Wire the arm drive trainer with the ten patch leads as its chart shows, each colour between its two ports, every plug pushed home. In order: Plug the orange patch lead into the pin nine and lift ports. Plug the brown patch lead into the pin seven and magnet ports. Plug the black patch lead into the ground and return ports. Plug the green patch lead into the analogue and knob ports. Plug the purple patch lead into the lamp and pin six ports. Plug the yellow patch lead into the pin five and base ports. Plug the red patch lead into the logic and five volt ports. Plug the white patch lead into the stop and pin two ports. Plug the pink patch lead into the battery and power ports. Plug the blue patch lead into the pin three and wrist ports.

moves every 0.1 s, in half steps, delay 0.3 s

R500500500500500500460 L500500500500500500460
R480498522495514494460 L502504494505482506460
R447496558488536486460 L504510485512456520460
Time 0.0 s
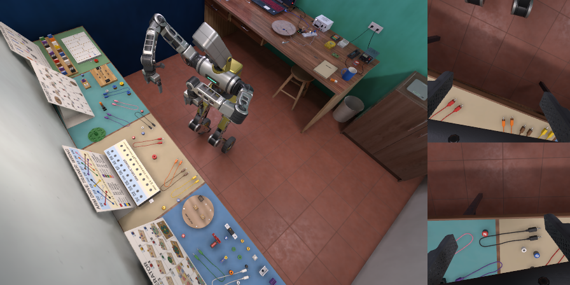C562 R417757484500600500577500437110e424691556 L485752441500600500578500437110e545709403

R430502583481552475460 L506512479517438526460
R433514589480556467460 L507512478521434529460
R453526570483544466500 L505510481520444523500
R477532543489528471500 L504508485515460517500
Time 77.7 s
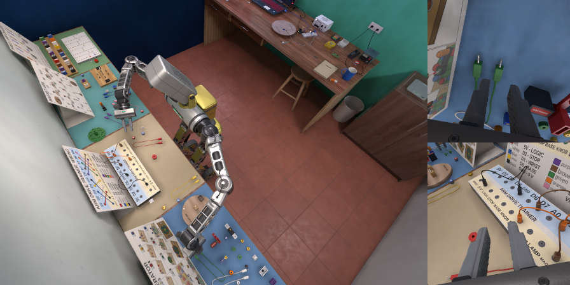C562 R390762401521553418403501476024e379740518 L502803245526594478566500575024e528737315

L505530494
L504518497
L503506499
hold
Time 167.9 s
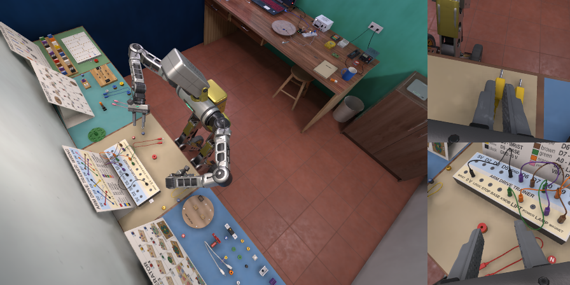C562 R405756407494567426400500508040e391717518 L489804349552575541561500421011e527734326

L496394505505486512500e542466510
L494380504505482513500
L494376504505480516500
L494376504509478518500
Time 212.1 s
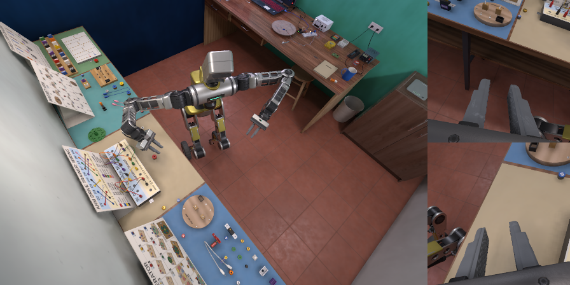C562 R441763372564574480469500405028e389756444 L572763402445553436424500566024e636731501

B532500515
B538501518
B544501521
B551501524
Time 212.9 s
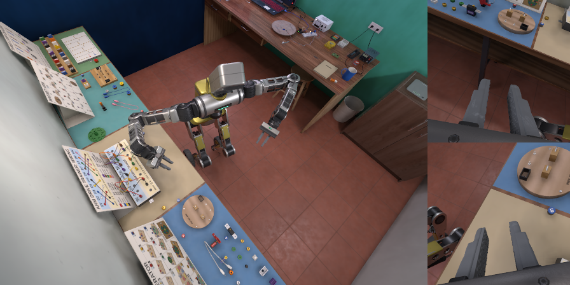C562 R463762342565574486478500402028e407756405 L591763384451553431419500558024e647731486

B570502533
B572502534
B573502535
B574503535
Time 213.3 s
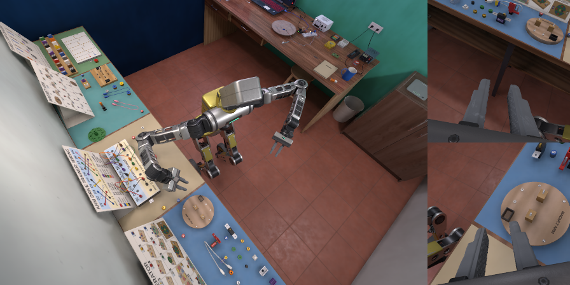C562 R485762317566574491486500401028e421756379 L609763369456553427414500552024e655731477

B573503534
B572502534
B569502533
L500500500 B566502531
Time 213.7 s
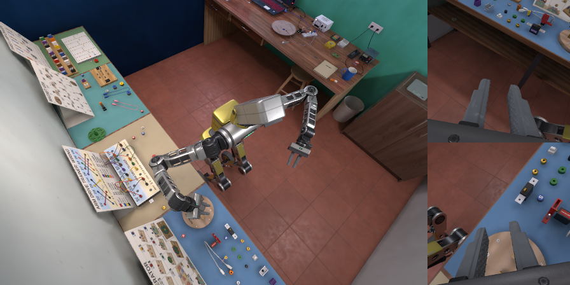C562 R520763284567574499497501400028e453756335 L637763350465553423409500542024e672731462

B563502530
B559501528
B553501525
B547501522
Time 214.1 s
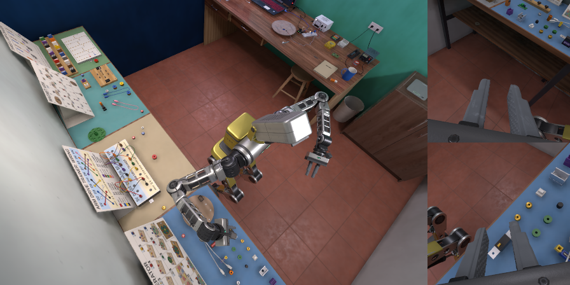C562 R551763260567574505507501400028e479756304 L661763337472553420406500533024e686731452

B541501520
B535501517
R497500500 B528500513
B521500510
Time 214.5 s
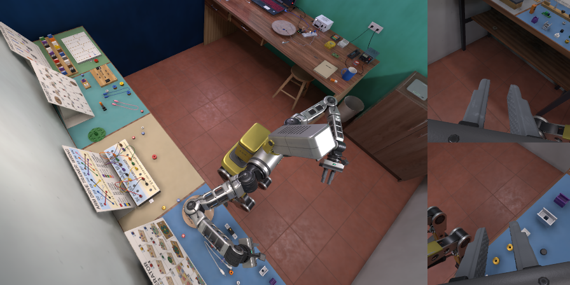C562 R574763246566574510514501401028e496756288 L679763330478553418404500526024e694731447

B514500506
B506500503
hold
hold
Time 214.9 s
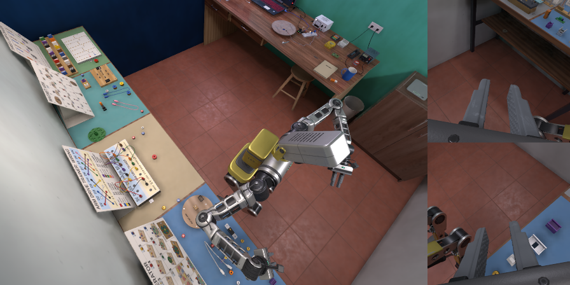C562 R590763237566574512518501402028e510756276 L691763325481553418402500522024e701731443

hold
hold
hold
R475532483
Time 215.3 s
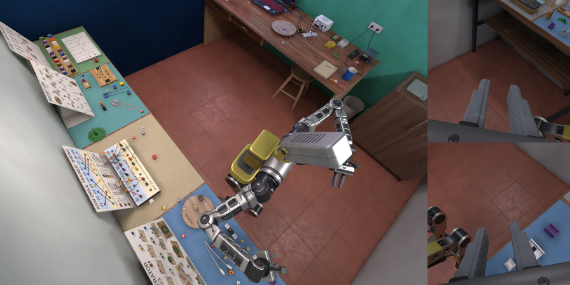C562 R591763236566574513518500402028e511756275 L692763325482553417402500522024e701731443

R454564465500498500500
R443580456e493516525
R443578456500496500500e497516516
R443578456e500514510
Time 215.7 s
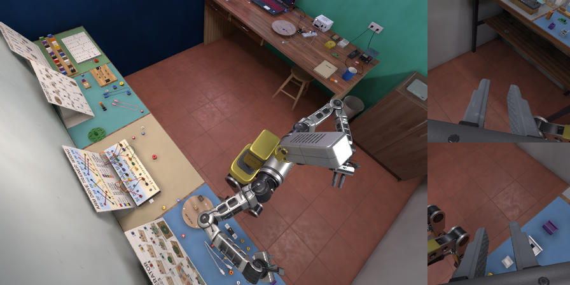C562 R586769233566574513519501402028e509757278 L692763325482553417402500522024e701731443

R444578457500498500500
R444578457497498500500
R448572460499498502500
R466546475
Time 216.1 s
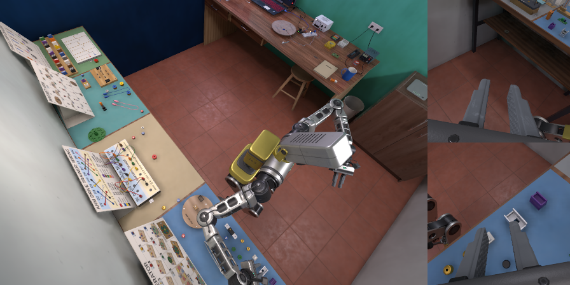C562 R575784225566574514521501402028e509759280 L692763325482553417402500522024e701731443

R488516490
hold
hold
E498500
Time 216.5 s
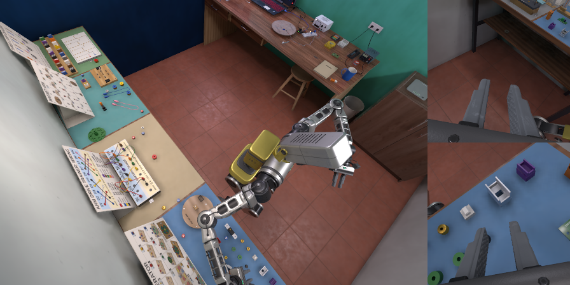C562 R567796218565574515522501402028e510760279 L692763325482553417402500522024e701731443

E484502
E457505
E423510
E391514
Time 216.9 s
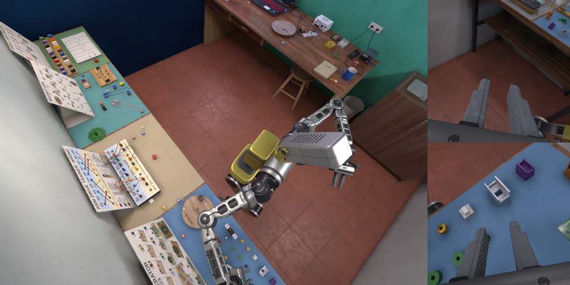C562 R567796218565574515522500402028e510760279 L692763325482553417402500522024e701731443

E368516
E357517
E359517
E374516
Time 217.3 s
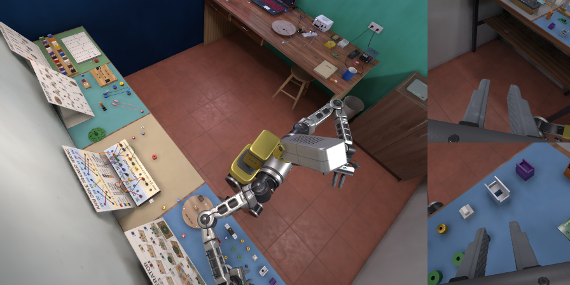C562 R567796218565574515522500402028e510760279 L692763325482553417402500522024e701731443

E401512
E437508
hold
hold
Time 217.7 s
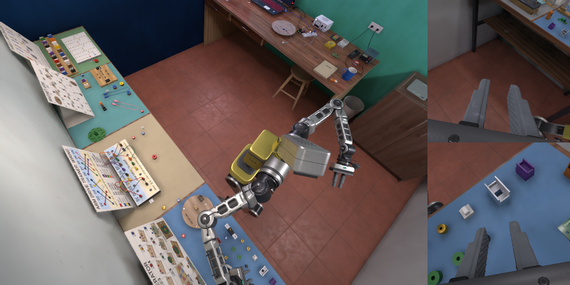C562 R567796218565574515522500402028e510760279 L692763325482553417402500522024e701731443

hold
hold
hold
hold
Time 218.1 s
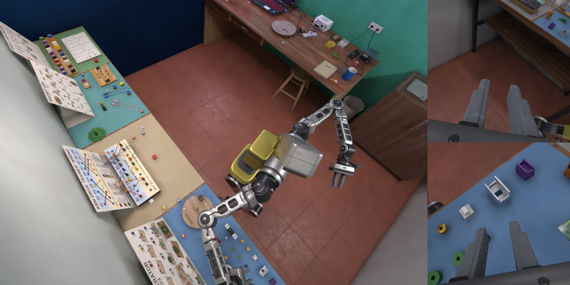C562 R567796218565574515522500402028e510760279 L692763325482553417402500522024e701731443

R492464471495500519500e509480470
R485428443490500539500
R482406436488500550500
R482404447488500555500
R483398475488500559500
R487400505486500560500
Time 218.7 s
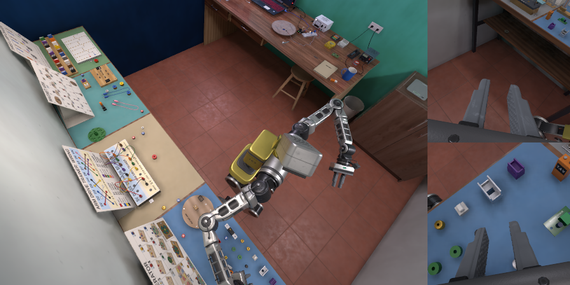C562 R565788212555583512522500402028e512755273 L692763325482553417402500522024e701731443

R492426527488500548500e515470479
R497456534493500531500e498468496
R497474534497500523500e491460510 Le499498498
R497474536498500520500e488452514 Le499498498
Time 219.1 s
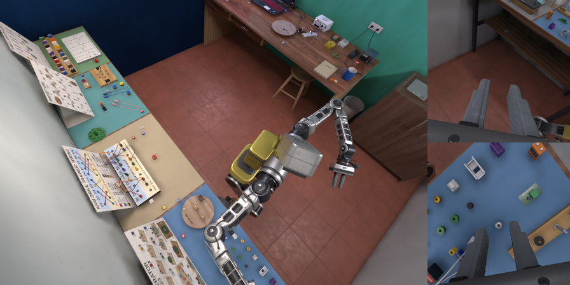C562 R562768206517598504522500402028e518743261 L692763325482553417402500522024e702731443

R500474537497500519500e491452515
R501482523496500512500e497466508
Re496488506
R500500500
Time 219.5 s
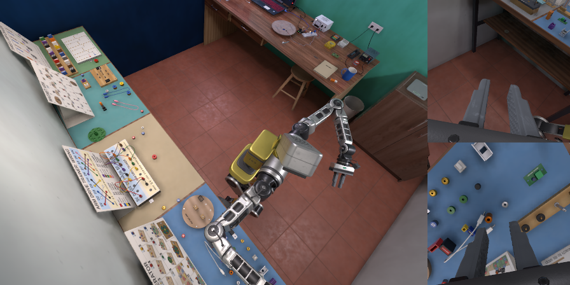C562 R561759215496600499522500402028e517733263 L692763325482553417402500522024e701730443

hold
R499502503
R494538507504510488500e475486534
R483582511504522472500e456478566
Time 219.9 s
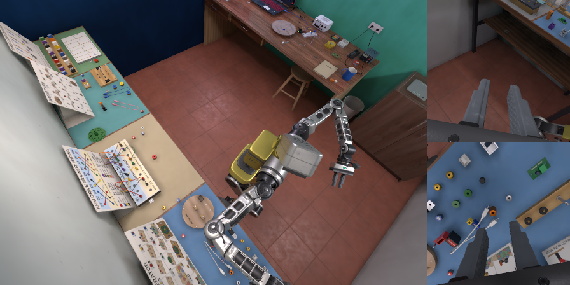C562 R561758217492600498522499402028e517731263 L692763325482553417402500522024e701730443

R471602519504534464500
R467602525502544458500
R461590525498550460500
R454574525495554461500
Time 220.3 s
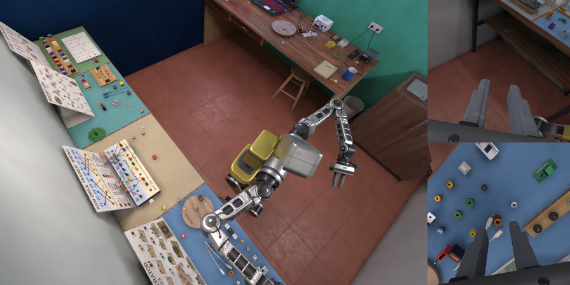C562 R559769218504600500512499401028e512729270 L692763325482553417402500522024e701730443

R447560524492558464500e469530608
R444548521491558469500e477536607
R460530514494540481500e488526574
hold
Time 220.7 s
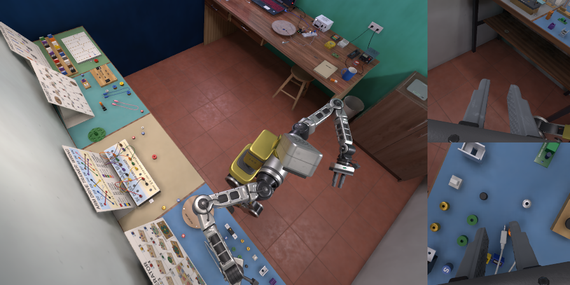C562 R549788224533594488469499405028e501732296 L692763325482553417402500522024e701731443

R498502501500504500500
hold
hold
hold
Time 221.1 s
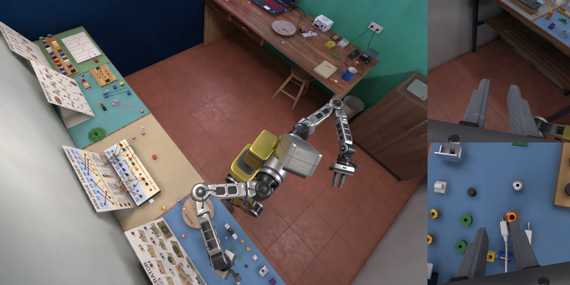C562 R544792226539590479452500412028e499735306 L692763325482553417402500522024e701731443

hold
R492524501502500504500
R484548504502502506500
R482558508502504506500
R483554507502504506500
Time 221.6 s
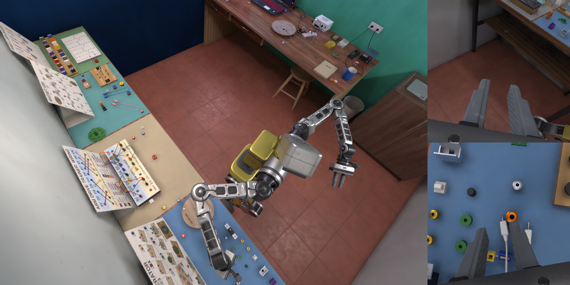C562 R543794226538590480452500412028e499735305 L692763325482553417402500522024e701731443

R491542504
R502528499501502502500e500512494
R507522495
R508522494
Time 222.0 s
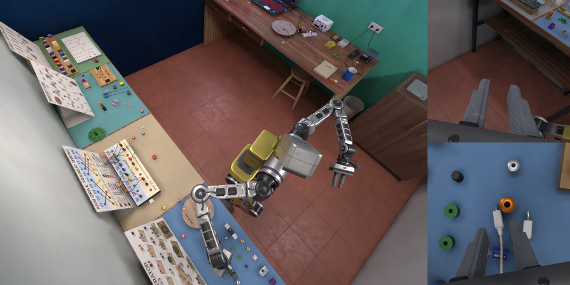C562 R540805227534592480450500414028e499736305 L692763325482553417402500522024e701731443

R508522494
R507518497
R504512498
hold
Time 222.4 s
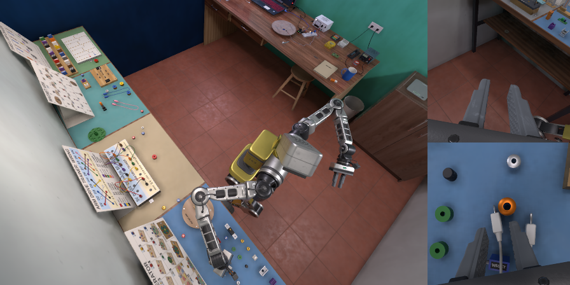C562 R541809226533592480449500414028e499738303 L692763325482553417402500522024e701730443

hold
hold
R500500500500500500472 L500500500500500500516
hold
hold
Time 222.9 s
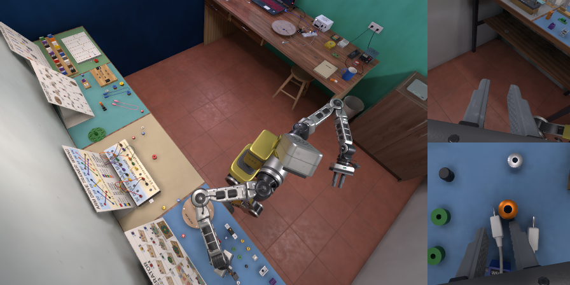C562 R542811226533592480449500414028e500738302 L692763325482553417402500522024e701730443

hold
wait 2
R500486500
R496460502499500498500
R494440500498500494500
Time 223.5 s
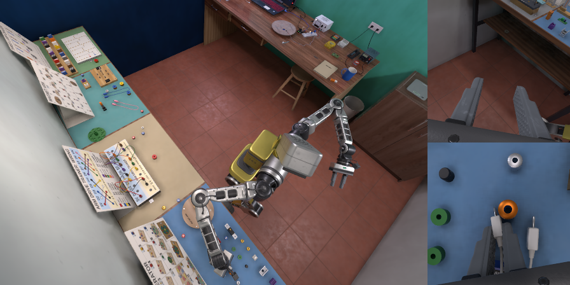C562 R542811226533592480449500414011e500738302 L692763325482553417402500522040e701730443

R493436494496500491500
R495434487495498489500e500506515
R491426484495498487500
R491410484496498484500
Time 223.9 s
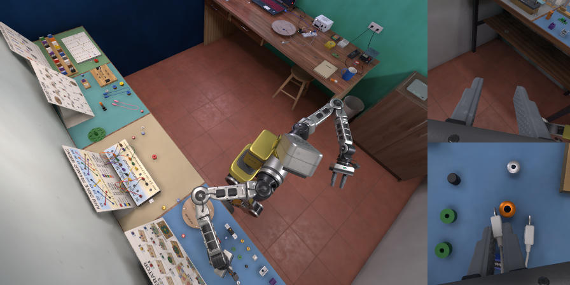C562 R541802226536591479449500414011e499736305 L692763325482553417402500522040e701730443

R492390486496498484500
R493376488494498481500e501492497
R492370486493498477500e501496491 Le500500500
R495370483492496475500e501494480 Le500502500
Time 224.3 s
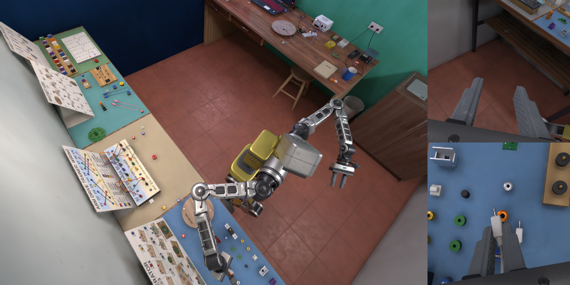C562 R539787223543587477450502413011e499737306 L692763325482553417402500522040e701730443

R497370482494496474500e503490471
R498370486494496474500
R499368487493496473500
R503368492493496473500
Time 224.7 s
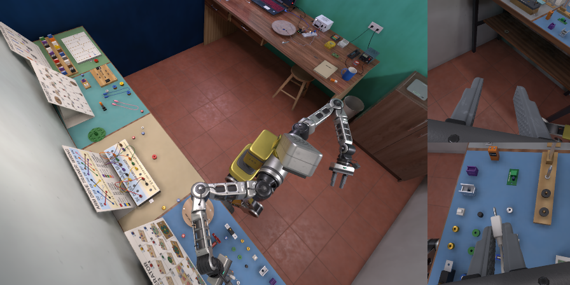C562 R538760220557578473452505412011e499735305 L692763325482553417402500522040e701731443

R511368495491492473500
R527378502488488477500
R546396507482482482500
R561414512479476485500
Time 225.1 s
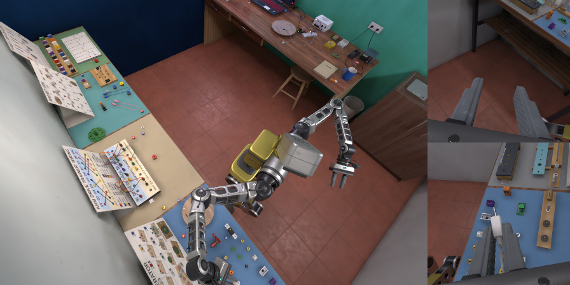C562 R538729218573562472457510410011e501729295 L692763325482553417402500522040e702730443

R566426514476474488500
R573438515474472489500
R584446519471468493500
R598458527465464495500
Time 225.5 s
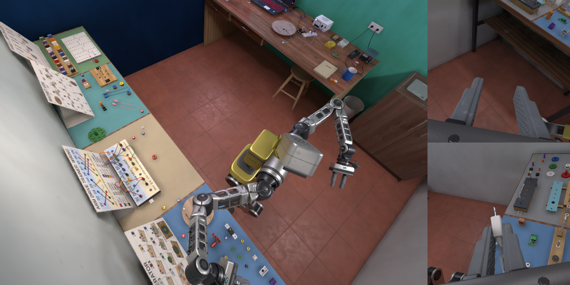C562 R546709220583551475469503405011e503727290 L692763325482553417402500522040e702730443

R611474532462462496500
R616490541458460498500
R619500548455458501500
R617504553454458499500
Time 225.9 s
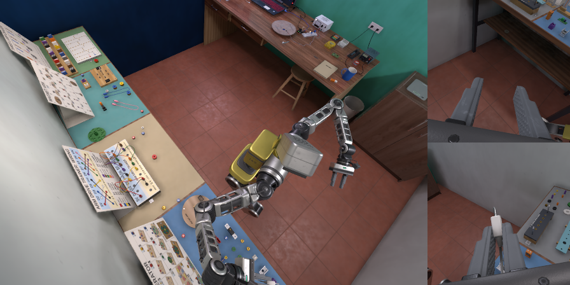C562 R564698224590542485492483402011e506727281 L692763325482553417402500522040e702730443

R615504558454458498500
R612504562455458497500
R610504567455460495500
R608504572454460493500
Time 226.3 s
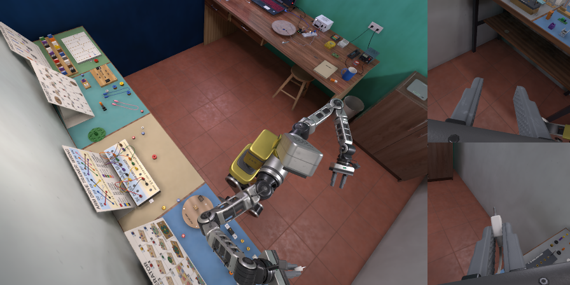C562 R592697235592539501523449417011e513731268 L692763325482553417402500522040e702730443

R604502578455460491500e572510429
R603500581456460488500
R602498583455460486500
R599498587456460483500
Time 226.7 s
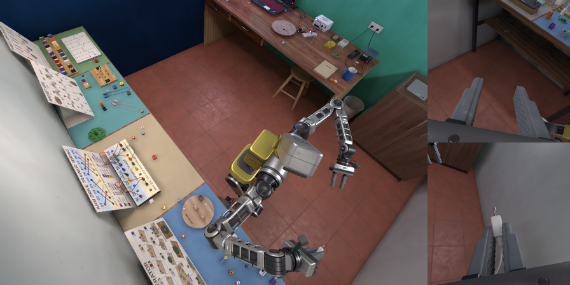C562 R612698248591539514540427444011e520732259 L692763325482553417402500522040e702730443

R597498588457460481500
R596498586459460480500
R598500585459462478500
R599500587458462476500
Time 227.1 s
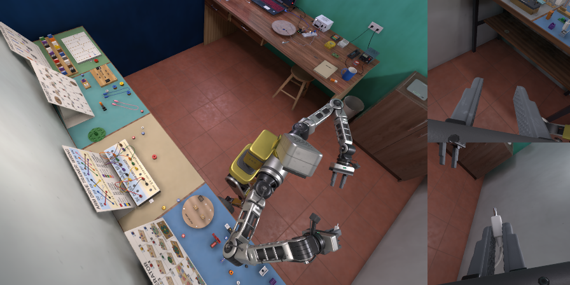C562 R637698268588537530542410489011e548734241 L692763325482553417402500522040e702731443

R597500588460462476500
R586498577465466478500
R568500559473474481500
R553500545479480485500
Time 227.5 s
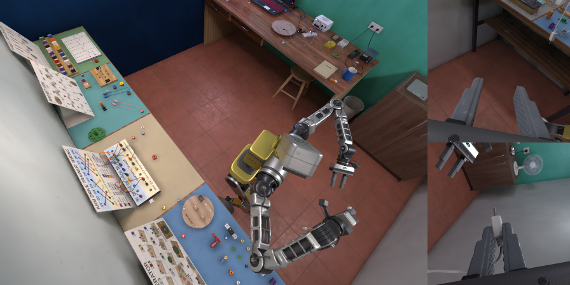C562 R655697284584535542527407523011e569733237 L692763325482553417402500522040e702731443

R547500541481482486500
R545500540482482488500
R541500535485484489500
R530500525488488492500
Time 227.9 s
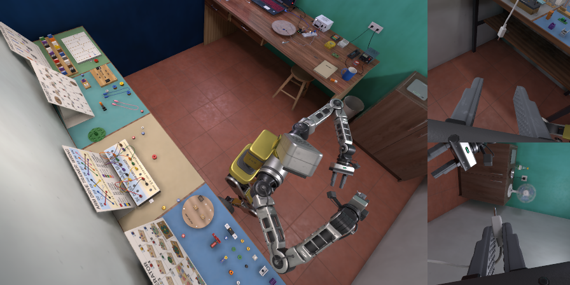C562 R671697299578534552505413549011e592731239 L692763325482553417402500522040e702731443

hold
hold
hold
R500500500
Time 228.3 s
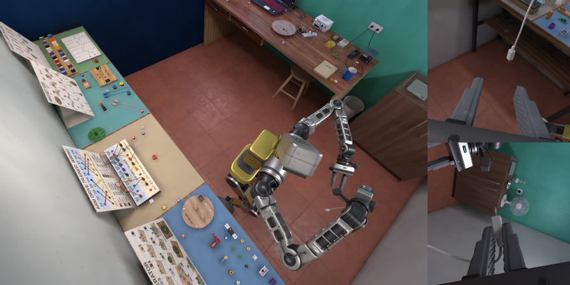C562 R679697306575534557493419558011e600730241 L692763325482553417402500522040e701731443

hold
E501500
E512500
E535500
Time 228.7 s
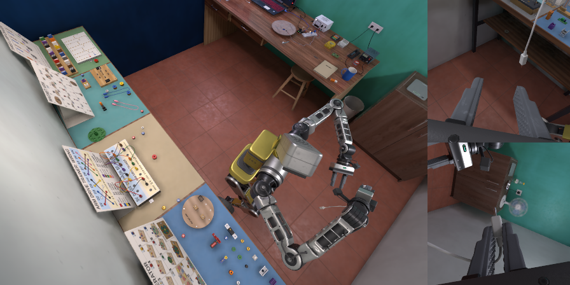C562 R679697306575534557493419558011e600730241 L692763325482553417402500522040e701731443

E566500
E598500
E626500
E645500
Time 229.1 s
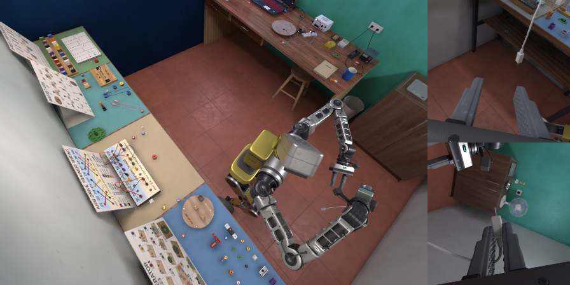C562 R679697306575534557493419558011e600730241 L692763325482553417402500522040e701731443

E654500
E652500
E639500
E615500
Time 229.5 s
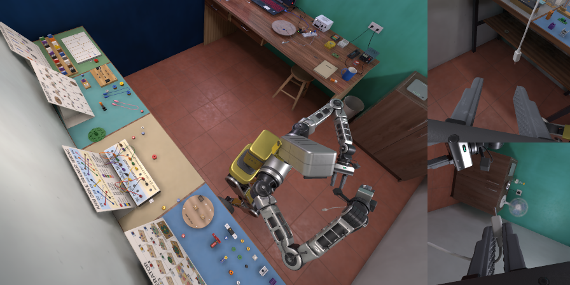C562 R679697306575534557493419558011e600730241 L692763325482553417402500522040e701731443

E584500
E549500
hold
hold
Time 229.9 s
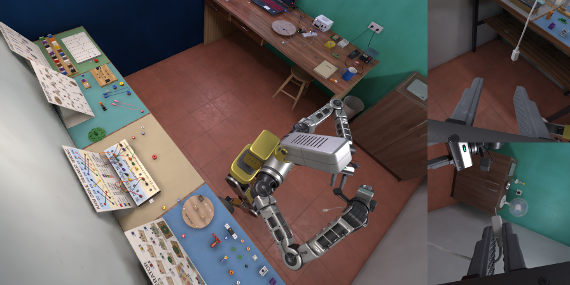C562 R679697306575534557493419558011e600730241 L692763325482553417402500522040e701731443

hold
hold
hold
hold
